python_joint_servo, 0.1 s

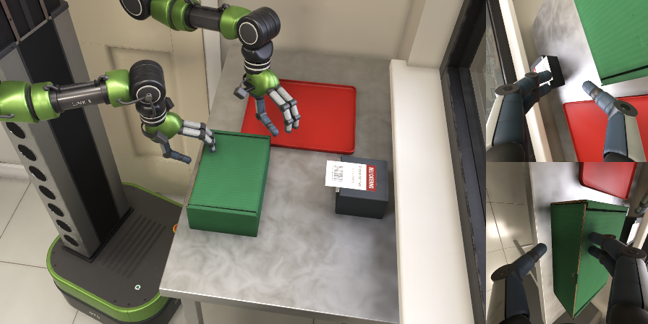R joints -38 -16 109 0 -94 10, 379 -8 71, 56 30 -77, 68 36 64, 63, tips 0 -40 145, 12 40 147, -12 40 147. L joints -8 -1 103 9 -97 -10, 549 101 134, 65 -34 -68, -68 15 -72, 47, tips 0 33 146, 12 -31 147, -12 -32 146. Torso joints 813. Base. Camera 860 -677 985, -31 57 -76, 89 46 -1
right.servo_j([-0.661, -0.275, 1.909, 0.001, -1.637, 0.172])
right.gripper.move(0.063)
right.move_thumb(0.000, -0.040, 0.145)
right.move_index(0.012, 0.040, 0.147)
right.move_middle(-0.012, 0.040, 0.147)
left.servo_j([-0.143, -0.016, 1.804, 0.159, -1.698, -0.177])
left.gripper.move(0.047)
left.move_thumb(0.000, 0.033, 0.146)
left.move_index(0.012, -0.031, 0.147)
left.move_middle(-0.012, -0.032, 0.146)
torso.move(0.813)
base.move(0.000, 0.000, 0.000)

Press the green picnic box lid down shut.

right.servo_j([-0.661, -0.275, 1.908, 0.001, -1.637, 0.171])
right.gripper.move(0.060)
right.move_index(0.012, 0.037, 0.147)
right.move_middle(-0.012, 0.037, 0.147)
left.servo_j([-0.116, 0.141, 1.649, 0.221, -1.674, -0.035])
left.move_middle(-0.012, -0.031, 0.147)
